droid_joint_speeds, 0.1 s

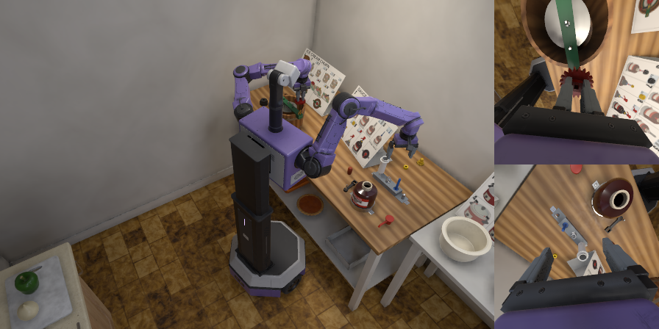R joints 155 -5 -33 98 40 -75 -66, 471 -420 1095, 0 0 -100, -76 64 0, 94. L joints 107 57 89 107 -34 -124 -25, 473 233 1082, 0 0 -100, 87 -50 0, 19. Torso joints 758. Base. Camera -828 -896 2335, 42 54 -73, 76 -65 -4

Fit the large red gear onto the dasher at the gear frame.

[-0.01, 0.00, 0.00, -0.01, 0.00, -0.01, 0.01, 0.00, 0.00, 0.28, -0.03, -0.30, 0.03, -0.30, 0.22, 1.00, -0.002, 0.000, 0.000, 0.00]
